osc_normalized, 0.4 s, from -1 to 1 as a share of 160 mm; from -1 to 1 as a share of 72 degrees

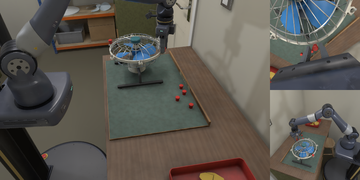R 606 224 1004, 1 0 -100, 39 92 0, 31. Base. Camera 474 -633 1465, -1 77 -64, 100 -2 -4

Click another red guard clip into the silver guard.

[0.015, -0.041, 0.201, -0.001, 0.001, 0.035, 0.43, 0.000, 0.000, 0.000]
